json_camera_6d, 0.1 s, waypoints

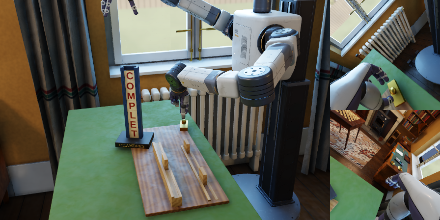R -173 -379 1253, 3 92 39, -98 11 -18, 96, tips 15 -12 123, 21 106 124, 4 106 125, -13 107 122, -28 104 102. L 77 13 1319, 3 92 39, -9 39 -92, 35, tips 15 -22 124, 24 -72 125, 6 -72 125, -10 -40 66, -21 -39 60. Camera 607, -3 -92 -39
{"right": {"position": [-0.173, -0.379, 1.253], "rotation": [0.214, 0.377, -0.901, -0.976, 0.113, -0.184], "gripper": 0.096, "thumb": [0.015, -0.012, 0.123], "index": [0.021, 0.106, 0.124], "middle": [0.004, 0.106, 0.125], "ring": [-0.013, 0.107, 0.122], "little": [-0.028, 0.104, 0.102]}, "left": {"position": [0.077, 0.013, 1.319], "rotation": [0.996, 0.007, -0.092, -0.087, 0.393, -0.915], "gripper": 0.035, "thumb": [0.015, -0.022, 0.124], "index": [0.024, -0.072, 0.125], "middle": [0.006, -0.072, 0.125], "ring": [-0.010, -0.040, 0.066], "little": [-0.021, -0.039, 0.060]}}

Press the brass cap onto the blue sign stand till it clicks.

{"right": {"position": [-0.173, -0.378, 1.253], "rotation": [0.214, 0.377, -0.901, -0.976, 0.113, -0.185], "gripper": 0.096, "thumb": [0.015, -0.012, 0.123], "index": [0.021, 0.106, 0.124], "middle": [0.004, 0.106, 0.125], "ring": [-0.013, 0.107, 0.122], "little": [-0.028, 0.104, 0.102]}, "left": {"position": [0.076, 0.021, 1.322], "rotation": [0.996, 0.008, -0.090, -0.086, 0.388, -0.918], "gripper": 0.031, "thumb": [0.015, -0.027, 0.124], "index": [0.024, -0.070, 0.125], "middle": [0.006, -0.070, 0.124], "ring": [-0.010, -0.041, 0.066], "little": [-0.021, -0.039, 0.059]}}
